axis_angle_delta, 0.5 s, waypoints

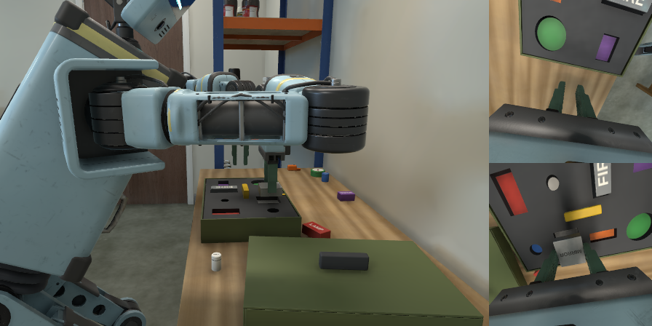R 425 -164 91, 1 0 -100, 41 91 1, 47. L 465 64 100, 0 1 -100, -91 42 0, 22. Base. Camera -35 -842 341, 48 84 -23, 87 -49 1

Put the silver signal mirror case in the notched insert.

right position: -0.7 -0.2 -0.9; rotation: -0.11 0.99 0.09 0.4; gripper: 4.5
left position: 0.0 0.0 0.0
base: 0.0 0.0 0.0
